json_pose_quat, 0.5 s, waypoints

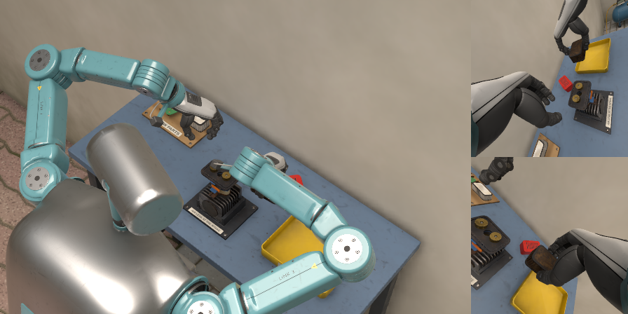R 473 -82 201, 0 0 -100, 99 12 0, 36, tips 15 22 124, 20 72 125, 4 73 125. L 463 120 240, 0 0 -100, -78 63 0, 28, tips 15 -25 124, 21 -67 125, 4 -69 125. Base. Camera -411 -739 1680, 47 41 -78, 66 -75 1
{"right": {"position": [0.473, -0.082, 0.201], "rotation": [0.001, 0.663, 0.748, 0.002], "gripper": 0.036, "thumb": [0.015, 0.022, 0.124], "index": [0.020, 0.072, 0.125], "middle": [0.004, 0.073, 0.125]}, "left": {"position": [0.463, 0.120, 0.240], "rotation": [0.002, -0.433, 0.902, 0.000], "gripper": 0.028, "thumb": [0.015, -0.025, 0.124], "index": [0.021, -0.067, 0.125], "middle": [0.004, -0.069, 0.125]}, "base": [0.000, 0.000, 0.000]}

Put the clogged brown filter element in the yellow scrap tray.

{"right": {"position": [0.491, -0.217, 0.143], "rotation": [0.003, 0.620, 0.785, -0.004], "gripper": 0.021, "thumb": [0.017, 0.045, 0.118], "index": [0.021, 0.057, 0.121], "middle": [0.004, 0.064, 0.123]}, "left": {"position": [0.457, 0.072, 0.200], "rotation": [0.001, -0.345, 0.939, -0.003], "gripper": 0.024, "thumb": [0.015, -0.027, 0.125], "index": [0.021, -0.068, 0.126], "middle": [0.004, -0.068, 0.125]}}
